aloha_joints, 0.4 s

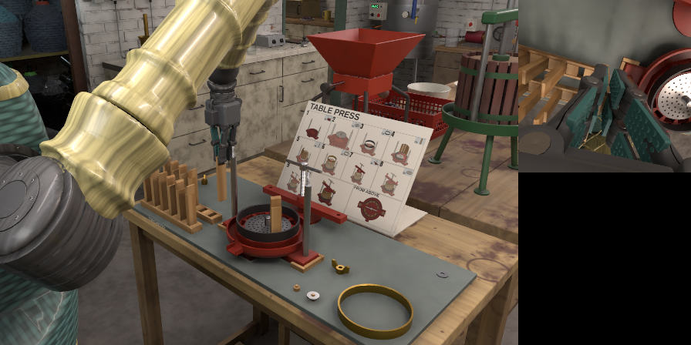R joints 130 7 40 95 -43 -53 65, 749 45 195, 0 0 -100, -21 -98 0, 6. Torso joints 633. Base. Camera -211 -692 652, 77 50 -39, 55 -84 0
[2.267, 0.123, 0.692, 1.660, -0.753, -0.928, 1.135, 0.05, 0.633, 0.000, 0.000, 0.000]

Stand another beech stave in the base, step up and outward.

[2.324, 0.270, 0.653, 1.713, -0.786, -0.978, 1.049, 0.00, 0.632, 0.000, 0.000, 0.000]
